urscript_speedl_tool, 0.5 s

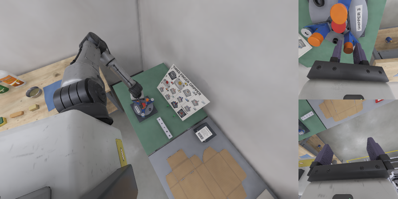R 288 222 -389, 0 100 0, 34 0 -94, 94. L -91 759 335, 0 100 0, -98 0 -18, 33. Base. Head 70 66. Camera 919, 0 91 41, 100 0 0

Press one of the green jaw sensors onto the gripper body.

speedl(in_tool([0.000, 0.000, 0.000, 0.00, 0.00, 0.00]), a=5) # right
rq_move(0) # right
speedl(in_tool([0.011, -0.048, -0.077, 0.00, 0.00, -0.07]), a=5) # left
rq_move(166) # left
set_base([0.000, 0.000, 0.000])
set_head([0.00, 0.00])
